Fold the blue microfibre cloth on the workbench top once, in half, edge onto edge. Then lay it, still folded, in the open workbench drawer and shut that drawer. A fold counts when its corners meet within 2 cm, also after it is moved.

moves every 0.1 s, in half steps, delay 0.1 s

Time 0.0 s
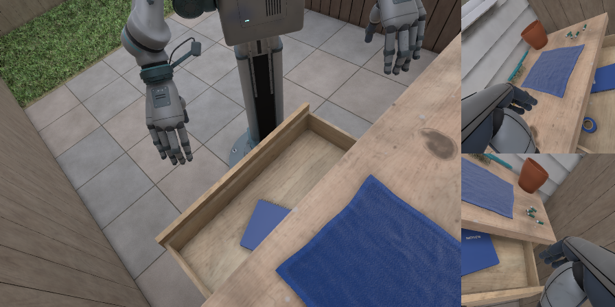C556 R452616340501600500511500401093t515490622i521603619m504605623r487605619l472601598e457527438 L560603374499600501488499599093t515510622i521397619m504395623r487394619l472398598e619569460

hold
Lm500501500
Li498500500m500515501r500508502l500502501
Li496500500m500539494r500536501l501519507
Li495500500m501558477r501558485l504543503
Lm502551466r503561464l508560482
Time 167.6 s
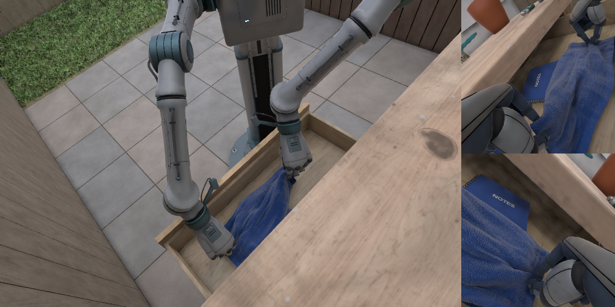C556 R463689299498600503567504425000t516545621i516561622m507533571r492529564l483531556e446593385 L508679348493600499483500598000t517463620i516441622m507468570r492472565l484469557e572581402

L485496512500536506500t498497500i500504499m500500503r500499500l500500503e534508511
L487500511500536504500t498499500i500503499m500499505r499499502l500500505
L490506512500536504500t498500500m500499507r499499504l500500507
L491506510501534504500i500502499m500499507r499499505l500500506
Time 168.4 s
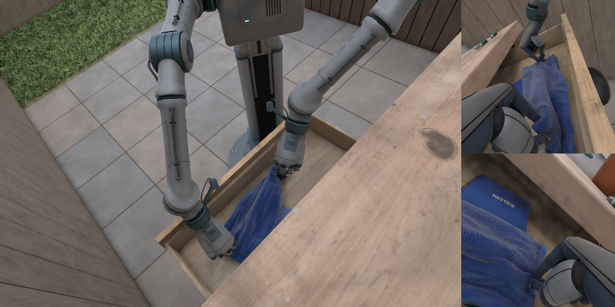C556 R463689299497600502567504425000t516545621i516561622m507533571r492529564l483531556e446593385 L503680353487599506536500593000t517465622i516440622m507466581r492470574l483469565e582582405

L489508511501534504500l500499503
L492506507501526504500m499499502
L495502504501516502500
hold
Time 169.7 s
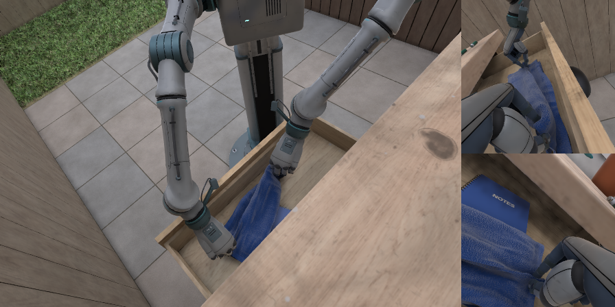C556 R463689299497600503567504425000t516545621i516561622m507533571r492529564l483531556e446593385 L501682355487599510548498588000t515465622i516439622m506465585r492469577l482469569e580581405

R500500500 L503506497504464494500e492510495
L503506497503464492500
L503504497505466492500
L502506495506466493500
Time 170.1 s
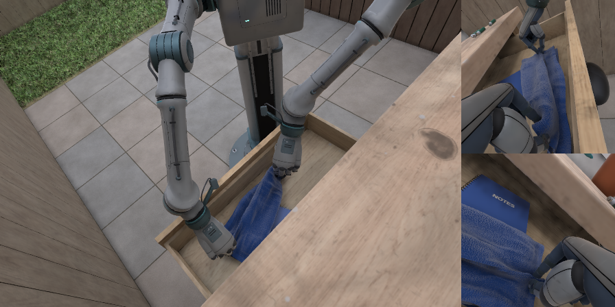C556 R463689299497600502567504425000t516545621i516561622m507533571r492529564l483531556e446593385 L502683354489599510522492597000t515465622i516439622m506465585r492469577l482469569e578583403

L503506497506464493500
L503506497506464493500
L505506496509466495500
L505508496509466495500
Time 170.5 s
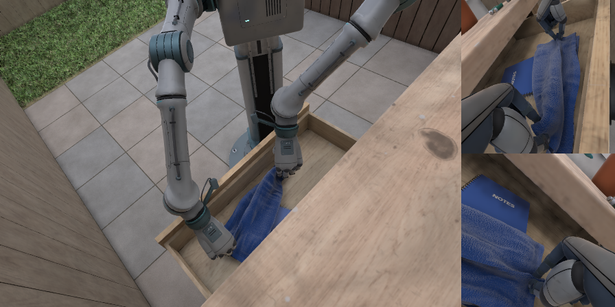C556 R463689299497600502567504425000t516545621i516561622m507533571r492529564l483531556e446593385 L503685354491599513495487599000t514465622i516439622m506465585r492469577l482469569e572582402

L505508496509466495500
L505506496509464495500e476512492
L505506496509464495500
L507508495504466494500
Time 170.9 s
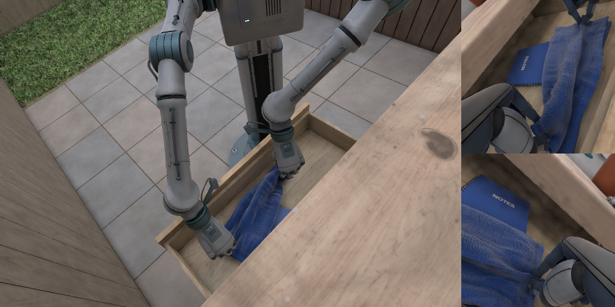C556 R463689299497600502567504425000t516545621i516561622m507533571r492529564l483531556e446593385 L504686353491598517469481593000t514465622i516439622m506465585r492469577l482469569e566584400

L508508493502466495500
L510508492500466496500
L513508489496466495500
L518508485494470496500
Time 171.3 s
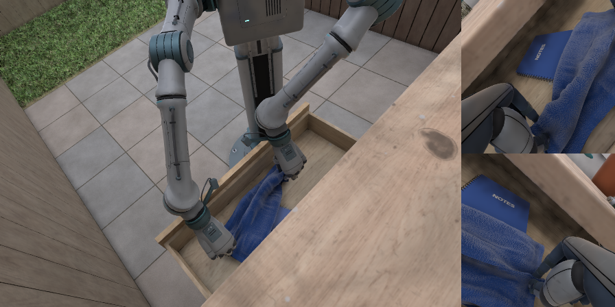C556 R463689299497600502567504425000t516545621i516561622m507533571r492529564l483531556e446593385 L506688351490598516445481581000t514465622i516439622m506465585r492469577l482469569e561586399

L519508482492476495500
L522506479491486493500
L524504474490494491500
L526502473490498491500
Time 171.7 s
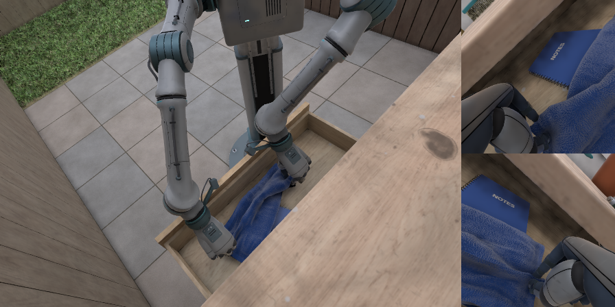C556 R463689299497600502567504425000t516545621i516561622m507533571r492529564l483531556e446593385 L510689347493599508433489573000t514465622i516439622m506465585r492469577l482469569e558587398

L526502473490500491500
L525502476490500491500
L519504482493500492500
L511502489
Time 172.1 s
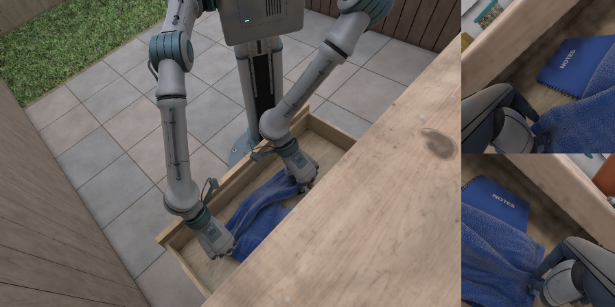C556 R463689299497600502567504425000t516545621i516561622m507533571r492529564l483531556e446593385 L516690341499600501432498573000t514465622i516439622m506465585r492469577l482469569e556588398

hold
hold
hold
R500502500499500498500t501515492i502487496m500499500r499500501l500500502 L500502500497500499500t501501500i500498500
R500504500t499495499i500501500m500501503r499501505l501499505 L501500497t500510501i499490501m500499501l500499501
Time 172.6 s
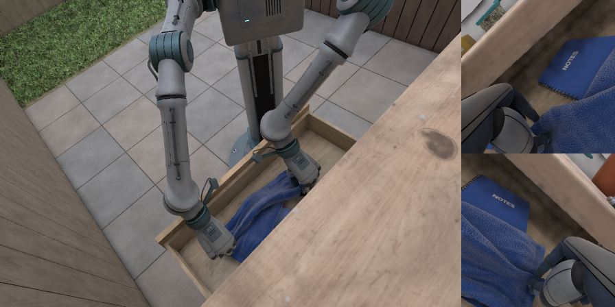C556 R463689299497600502567504425000t516545621i516561622m507533571r492529564l483531556e446593385 L517690340500600500432500573000t514465622i516439622m506465585r492469577l482469569e556588398

R500506500497500497500t499475501i499516501m500501508r499500508l500500508 L501498497497500497500t500518500i499483501r500500501
R500506500t499471502i499520501m500502513r499502510l499501511 L501498497497500497500t500519500i499483500m500499501
R500504500497500499500t499474501i499518501l499502509 L500498500497500497500t501516499
Rt500487500i500508500r500502504 L502498499t501512500
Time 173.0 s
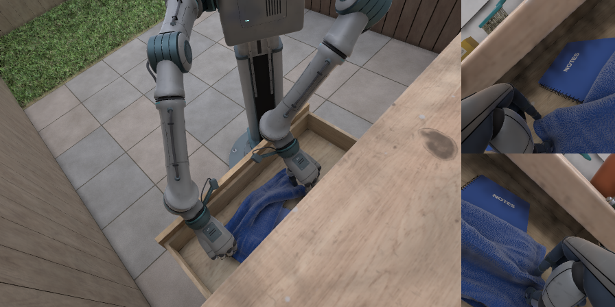C556 R463690299499600501567501425012t515527622i515573623m507534579r492530572l483530564e444593385 L517689339502600498432503573020t514479622i515424623m506464586r492469578l482468570e555587398

R499500498499500498500t500495499m499501503r500501503 L501498497499500498500i500498500
Rm499501502l500501502 L503498497497500499500t500505500
R502500499m500501502r500500501 L503498497497500497500t500502500
Lt500500499
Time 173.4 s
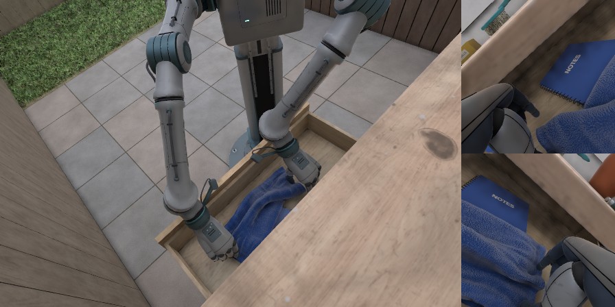C556 R463690299500600500567500425029t515514622i515581623m506536586r491532578l482532569e444594385 L518689339503600496432505573034t515490622i515419623m506464586r492469578l482468570e554587398

R502500499 L503498497t500498500
L503498497497500499500t500497500
R501500497 L503498497t500497500
L501498497499500498500t500497500
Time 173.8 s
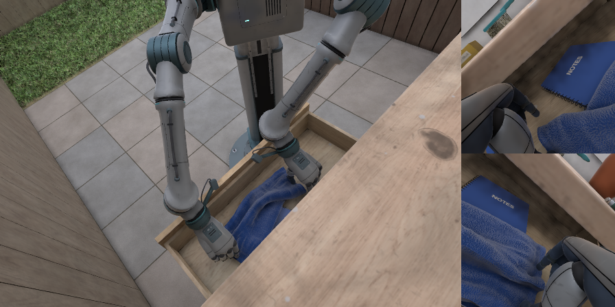C556 R463690299500600500567500425029t515514622i515581623m507536587r491532578l482532570e444594385 L518688338504600495432507573033t515490622i515419623m506464586r492469578l482468570e554587398

R500496500 L501496497499500498500t500497500
R500490500 L499492498497500499500
R500474500 L498478501
R500462500 L497468503
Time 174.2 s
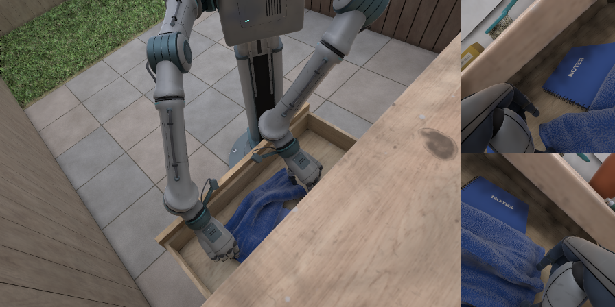C556 R463689299500600500567500425030t515514622i515581623m507536587r491532578l482532570e444593385 L519688338505600494432508573030t515486622i515419623m506464586r492469578l482468570e554586398

R500464500 L496470506
R500474500 L498476505
R500486500 L499488503
hold
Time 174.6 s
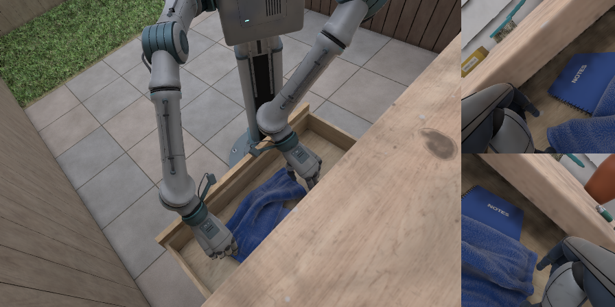C556 R463682299500600500567500425030t515514622i515581623m507536587r491532578l482532570e444587386 L518681339505600493432509573030t515486621i515419623m506464586r492469578l482468570e554581399

hold
hold
R498494501501500502500 L493494509505500502500
R495488504503500503500t500505500i500493500 L487486516509500507500t500496500i500508500
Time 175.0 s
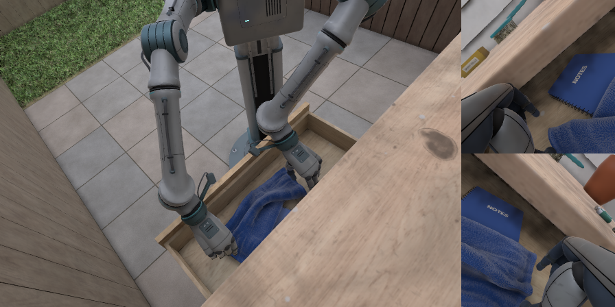C556 R463682299500600500567500425030t515514622i515581623m507536587r491532578l482532570e444587386 L518681339505600494432508573030t515486621i515419623m506464586r492469578l482468570e555581399

R492484507506500504500t500511500i500487500 L481480524511500513500t500490500i500514500
R491484510507500506500i500487500 L479480529514500514500i500513500
R492488507t500507500i500494500 L483486522510500509500t500493500i500507500
R494498507503500503500i500495500 L488496513507500506500t500496501i500504500
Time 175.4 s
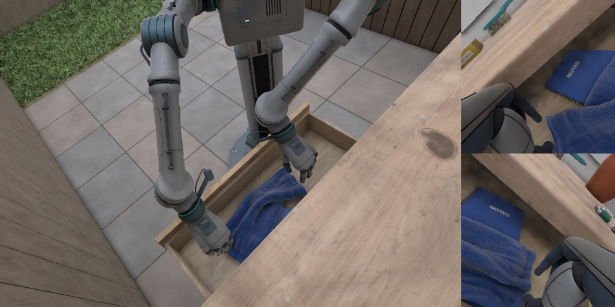C556 R462678300497600504567505426014t515523622i515569623m507536587r491532578l482532570e445583386 L513677345497600503432496573015t515477622i515432623m506464586r492469578l482468570e558578400

R496506506t500502500 L493502509t500494501
R497506503t500503500 L494504507503500501500t500499499i500505499r500500499
R497504503501500502500t500504500 L492504507503500501500t501491497i502512498m500501497r500500497l501500498
R498504505t500503499i500497499r500500499 L493502509503500503500t500496499i500503500m501500500r499500500l501500500
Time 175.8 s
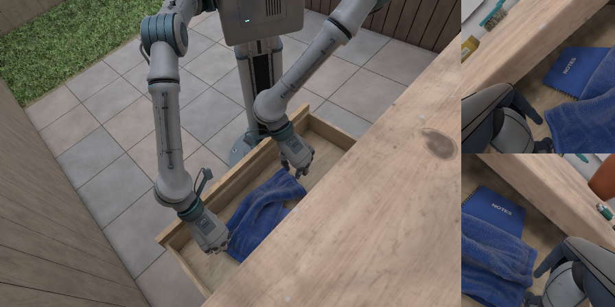C556 R461679301496600505567507426009t515526622i515565623m507536587r491532578l482532570e445583386 L512677347495600505432493573008t515473622i516437622m506464586r492469578l482468570e559578400

R498504505503500501500t500507498i501492499m500499497r500499497l501499499 L493502509t501490498i501507499m500501498r500500498l501500499
R497504503t500502500i500498500m499500500r500500499l501500501 L494502507503500501500t499502501i499493501m500500502r500500501l500500502
R497504503t501507498i501494499m500499498r500499498l501500499 L494502507503500501500
Rt499498501i499505501m500500502r500500501l500501501 L497502503501500502500t499505502
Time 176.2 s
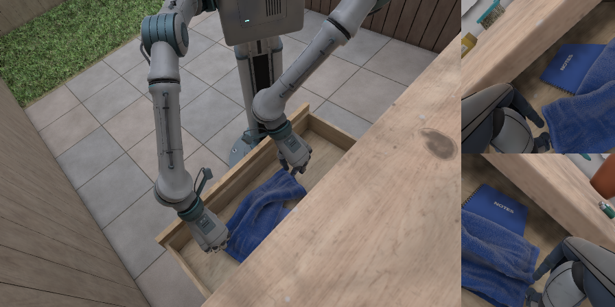C556 R460680303495600506567508426002t515531621i516561622m506536586r491531577l482532570e446583386 L510677349494600507432490573000t516467621i516440622m506464586r492469577l482468570e559579400

Ri499505501
R500500500501500502500l500500502 L500500500
Rt500498501 Li500499500
hold
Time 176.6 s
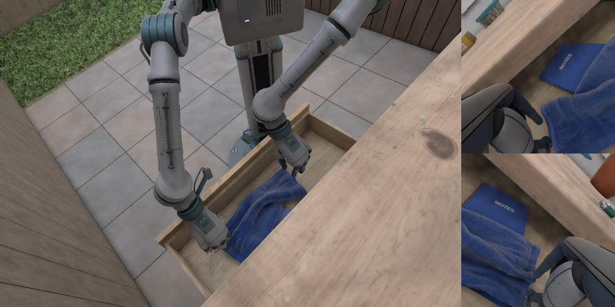C556 R460680303494600507566509426005t515530622i515565623m506536587r491531578l482532570e445583386 L510678349493599507432490573006t515471622i515435623m506464587r492469578l482468570e559579400

hold
hold
R500508500497500497500 L497508503499500498500
R500516500494500496500e490508497 L495520508497500497500
R498528501493500492500e485514499 L492536514493500494500
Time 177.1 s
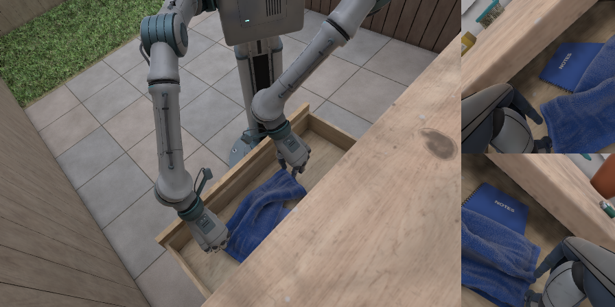C556 R460681303495600505566507426006t515529622i515565623m506536587r491531579l482532571e445583386 L509679350494600507432491573007t515471622i515435623m506464587r492469578l482468570e558579400

R497536503490500491500 L489544517491500493500
R496536501490500491500 L491544516493500492500
R498530501493500494500 L493538511496500495500
R500524500 L498530507497500497500
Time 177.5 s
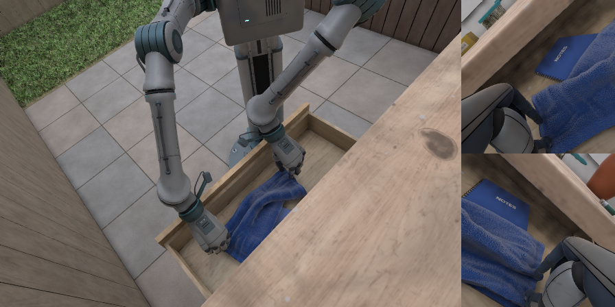C556 R459688303501600499567499426006t515529622i515565623m506536587r491531579l482532571e440587386 L508688352499600502432498573007t515471622i515435623m506464587r492469578l482468570e553583399

R502520499 L501520502
R502514499 L500514500
R500510500 L500510500
Ri500501500
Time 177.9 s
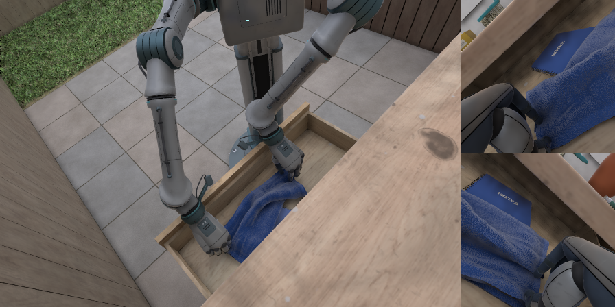C556 R460692303501600498567498425006t515529622i515565623m506536587r491531579l482532571e439591386 L508692353500600500432500573007t515471622i515435623m506464587r492469578l482468570e550586398

hold
L500504500
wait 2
R501504502t500501499 L498504501t500499500
Ri500502500 L496502500
hold
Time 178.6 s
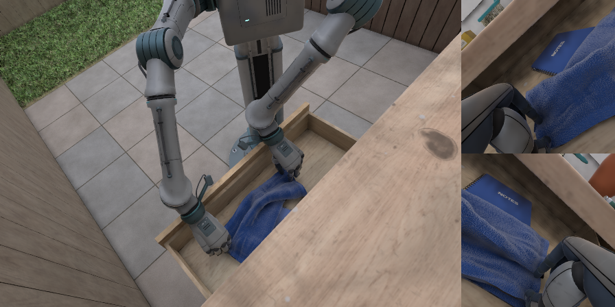C556 R460692303501600498567498425006t515530622i515565623m506536587r491531579l482532571e439591386 L507692353500600500432500573006t515470622i515434623m506464587r492469578l482468570e550587398

Lt500500499
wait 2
Rt500503501i500496500 Lt500496500i501505499
Lt500497500
Rt500504500i501495499 Lt500497501i500503500
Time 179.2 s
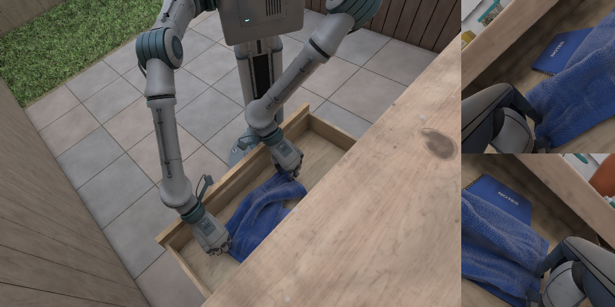C556 R460692303501600498567498425004t515531622i515565623m506536587r491531579l482532571e439591386 L507692353500600500432500573003t515468621i516436622m506464587r492469578l482468570e550587398

Rt500505500i501495499 Lt500497500i500499500
Rt500505500 Lt500497500
Ri499502500 Lt500496500i500503499
Rt500505500 Lt500496500i501504499
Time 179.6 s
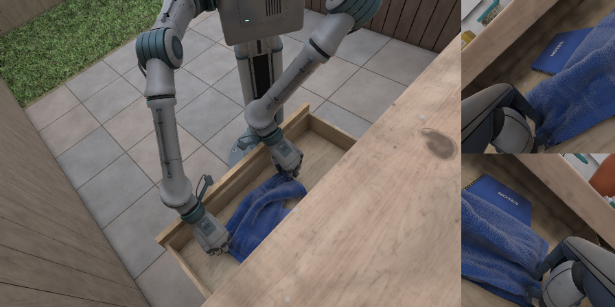C556 R460692303501600498567498425000t515535622i516561622m506536587r491531579l482532571e439591386 L507692353500600500432500573000t515465622i516437622m506464587r492469578l482468570e550587398

Rt500505500 Lt500496500i500503499
Rt500506500i499503501 Lt500496500i500496501
Rt500506499i499508501 Lt500496500i499495501
Rt500507499 Lt500495500
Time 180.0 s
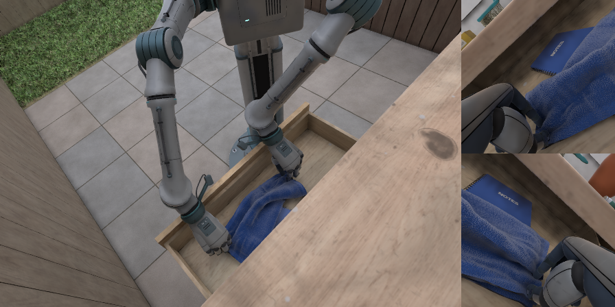C556 R460692303501600498567498425000t515538623i516564622m506536588r491531579l482532571e439591386 L507692353500600500432500573000t515462622i516438622m506464587r492469578l482468570e550587398

Rt500507499m500500499 Lt500495500i500501500
Rt500507499 Lt500494499i501504499
Rt500507499 Lt500494499
Rt500507498 Lt499493499
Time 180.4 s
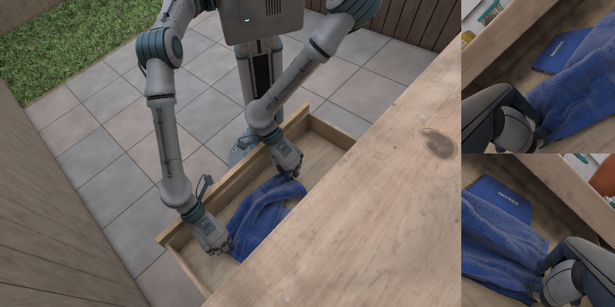C556 R460692303501600498567498425000t515540624i515569623m506538588r491531579l482532571e439591386 L507692353500600500432500573000t516460623i516438622m506463588r492469578l482468570e550587398

Rt500505498i500497500 Li499497501
Rt501512494i502489498m500498497r500500498l501500499 Lt499493499i499496501
Rt502519491i503480496m500498496r500499496l501499496 Lt499492498m500501499
Rt503524488i504476494m500498496l502499496 Li500502500
Rt502521489i503481494m500498496r500499496l502499496 Li500504499
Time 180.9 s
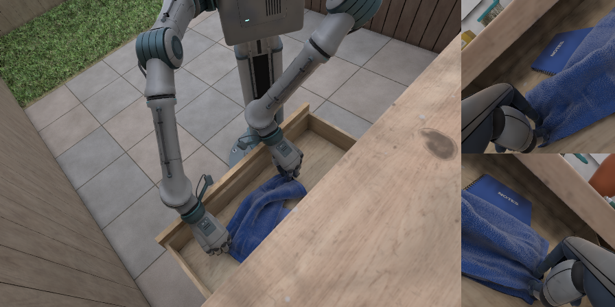C556 R460692303501600498567498425000t516545621i516562622m506538586r491531577l482532569e439591386 L507692353499600500432499573000t516459624i516437622m506462588r492469578l482468570e550587398

Rt502524489i503480494m500498496r500499496l502500496 Li501504499
Ri503480493m501498496r500499496l501499496
Rm501498496r500499496l501499496 Lt499496498i499498501
Rm501498496r500499496l501499496 Li499496501
